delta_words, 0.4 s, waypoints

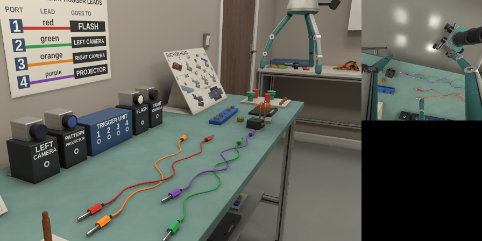R 337 108 945, 0 100 0, -71 0 -70, 175, tips 0 -96 200, 83 48 200, -83 48 200. Base. Camera 371, 0 28 96, 100 0 0

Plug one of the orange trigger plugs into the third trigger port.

R left 27 down 14 near 20 tipaway 4 ccw 12 tipright 4 close 28t500518500i485492500m515492500 B500500500
